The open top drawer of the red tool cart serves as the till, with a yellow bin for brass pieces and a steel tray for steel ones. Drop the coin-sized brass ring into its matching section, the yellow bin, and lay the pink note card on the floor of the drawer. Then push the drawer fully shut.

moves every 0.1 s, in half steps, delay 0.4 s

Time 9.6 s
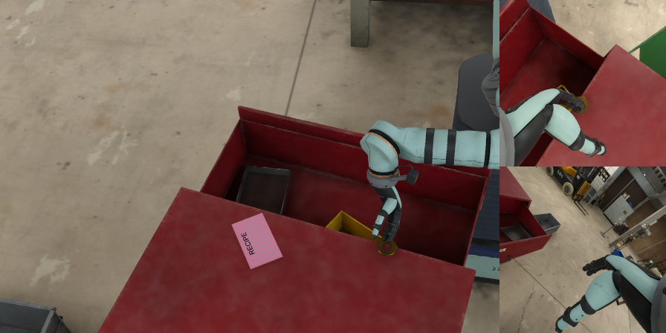C551 R564743591500600500403500524080t513490603i518589604m503590605e614716654 L537797440463547420462414467059t513497605i518428605m503424606e613753454

L522504526489494523500t500490500i500506500m500511500
L514520517493496516500t500491500i500504500m500506500
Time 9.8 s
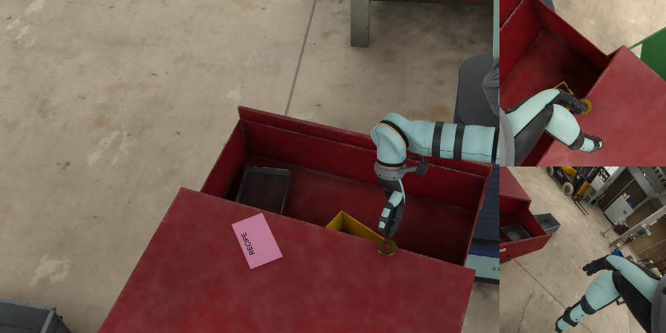C551 R564743591500600500403500524080t513490603i518589604m503590605e614716654 L539797443461541417470410470049t513492605i518433605m503429606e615752454

L509536508497496506500t500497499i500504499m500502499
L504542504499498501500t501488496i500510497m500506498
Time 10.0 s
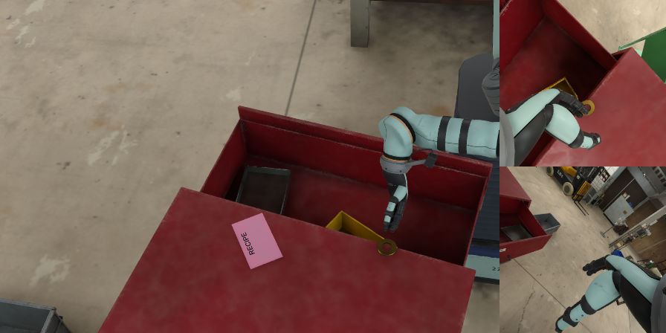C551 R563744591500600500403500524080t513490603i518589604m503590605e614716654 L541797446461532414480406474035t513486605i518440606m503436606e618751455

L501544501t500499500i500501500m500501500
L503540500t501490498i500505499m500504499
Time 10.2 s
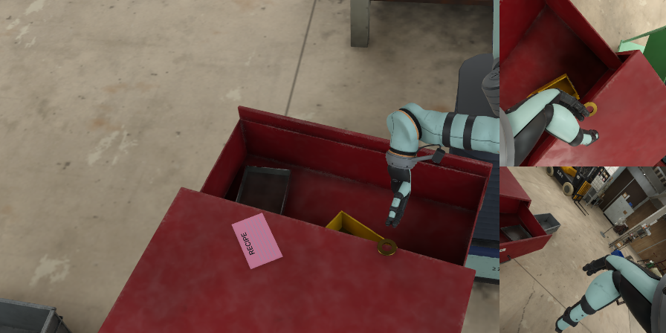C551 R564743591500600500403500524080t513490603i518589604m503590605e614716654 L543799448460525412489403478023t513480605i518445606m503444606e621750456

L501536499t501485495i500508497m501505498
L498524490t500501500i500498500m501500500
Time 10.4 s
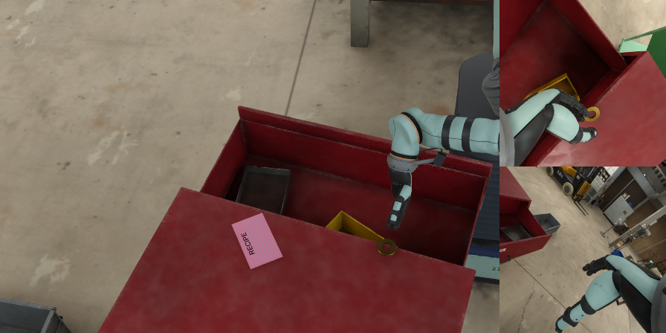C551 R564743591500600500403500524080t513490603i518589604m503590605e614716654 L544803449461524411490403478020t513478604i518447605m503445605e620750456

L495510485t499507502i500493502m500497501e493512493
L495502485
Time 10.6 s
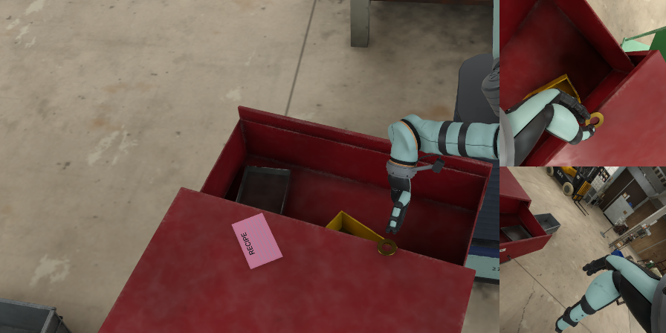C551 R563744591500600500403500524080t513490603i518589604m503590605e614716654 L543808448461524411490403478012t513473603i518450604m503447605e618750455

L495498487
L498498493
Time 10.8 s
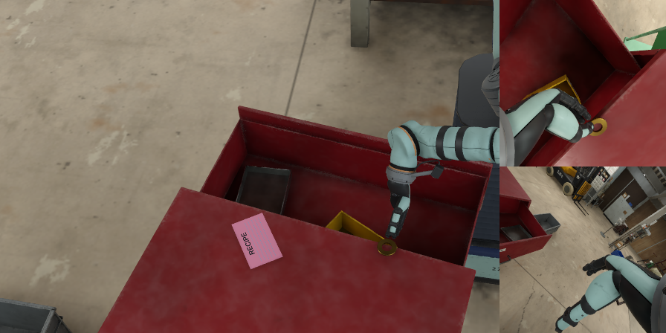C551 R563744591500600500403500524080t513490603i518589604m503590605e614716654 L543812447461524411490403478000t514465601i518455603m504450603e616751455

L501496499
hold
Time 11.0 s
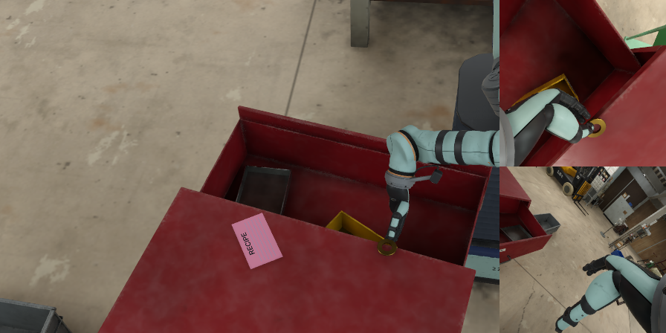C551 R563743591500600500403500524080t513490603i518589604m503590605e614716654 L542813445461524411490403478014t513473604i518447605m504447605e616752454

hold
Lt500497500i500504500m500502500
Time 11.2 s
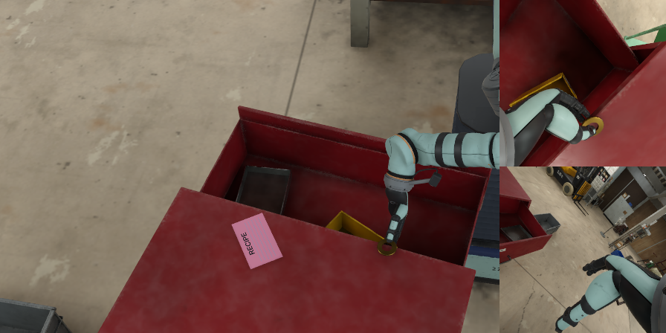C551 R563744591500600500403500524080t513490603i518589604m503590605e614716654 L542813444461524411490403478017t513475604i518446606m503446605e616752454

Lt500495500i500506500m500505500
Lt500495500i500506500
Lt500495500i500507499m500505500
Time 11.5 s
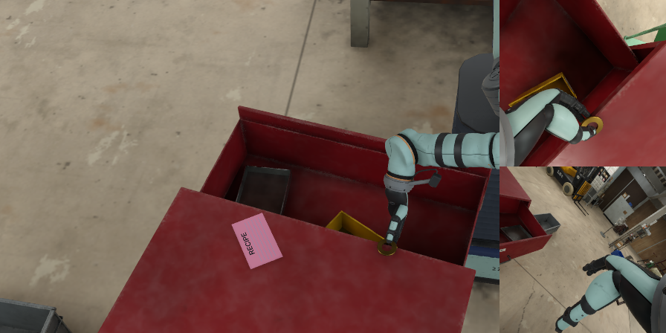C551 R563744591500600500403500524080t513490603i518589604m503590605e614716654 L542813444461524411490403478017t513476604i518446606m503446605e616752454

Lt500496500i500508499m500505500
Lt500496500i500507499m500505500
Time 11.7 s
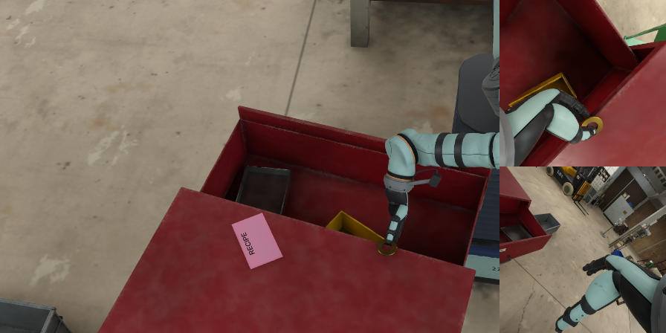C551 R563744591500600500403500524080t513490603i518589604m503590605e614716654 L542813444461524411490403478015t513475604i518447606m503447605e616752454

Lt500496500m500505500
Lt500499500i500502500
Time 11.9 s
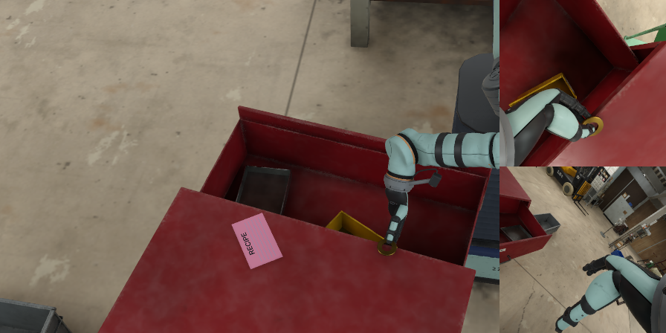C551 R563744591500600500403500524080t513490603i518589604m503590605e614716654 L542813444461524411490403478008t513471604i518451606m503451605e616752454

Lt501492497i499505498m500502499
Lt501485494i499510495m500504497
